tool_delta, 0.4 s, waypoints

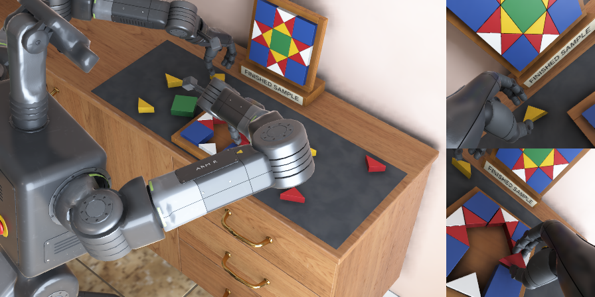R 42 1236 1239, 0 100 0, 65 0 76, 18, tips 15 29 124, 24 61 126, 6 62 125, -10 42 58, -22 42 52. L -16 1240 1492, 0 100 0, -74 0 -67, 33, tips 15 -23 124, 24 -70 125, 6 -71 126, -10 -40 66, -22 -39 60. Camera 1292, 0 72 69, 100 0 0

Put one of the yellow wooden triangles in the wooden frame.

R502500502500500500485t501507498i499496498m500497499r501499501l501499501 L501498519500500500499t500499500i500501500m500502500r500500500l501500500
